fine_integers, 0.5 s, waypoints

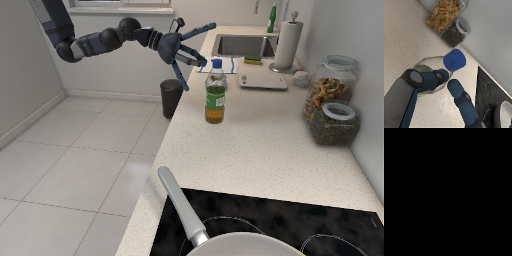R 509 -198 223, 88 -29 -38, -31 -95 0, 3, tips 0 -10 147, 114 0 130, 0 10 147, -114 0 130. Base. Camera 378 -899 488, 10 79 -60, 99 -14 -1
50899,-19759,22316,24358,-3862,16413,331,0,-956,14665,11382,0,12965,1,974,14677,-11383,1,12964,0,0,0

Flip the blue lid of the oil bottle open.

53076,-20446,22140,24374,-3811,16451,322,0,-1021,14577,11411,0,12948,1,1020,14714,-11411,1,12948,-5,-28,4
